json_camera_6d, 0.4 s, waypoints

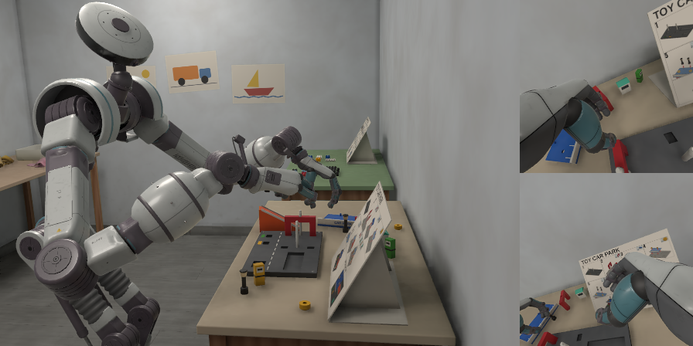R 101 62 1446, 36 41 83, 91 4 -41, 50, tips 22 23 153, 30 93 154, 6 93 154. L 217 105 1805, 4 100 7, -100 3 4, 40, tips 21 -27 153, 30 -88 155, 6 -88 154. Base. Camera 601, -4 -98 -20
{"right": {"position": [0.101, 0.062, 1.446], "rotation": [0.206, -0.909, 0.363, 0.909, 0.040, -0.415], "gripper": 0.050, "thumb": [0.022, 0.023, 0.153], "index": [0.030, 0.093, 0.154], "middle": [0.006, 0.093, 0.154]}, "left": {"position": [0.217, 0.105, 1.805], "rotation": [-0.039, 0.072, -0.997, -0.999, 0.034, 0.042], "gripper": 0.040, "thumb": [0.021, -0.027, 0.153], "index": [0.030, -0.088, 0.155], "middle": [0.006, -0.088, 0.154]}, "base": [0.000, 0.000, 0.000]}

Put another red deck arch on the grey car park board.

{"right": {"position": [0.101, 0.062, 1.446], "rotation": [0.205, -0.909, 0.362, 0.909, 0.040, -0.414], "gripper": 0.050, "thumb": [0.022, 0.023, 0.153], "index": [0.030, 0.093, 0.155], "middle": [0.006, 0.093, 0.155]}, "left": {"position": [0.247, 0.112, 1.799], "rotation": [-0.386, 0.316, -0.867, -0.918, -0.040, 0.394], "gripper": 0.040, "thumb": [0.021, -0.027, 0.153], "index": [0.030, -0.088, 0.154], "middle": [0.006, -0.088, 0.154]}, "base": [0.000, 0.000, 0.000]}
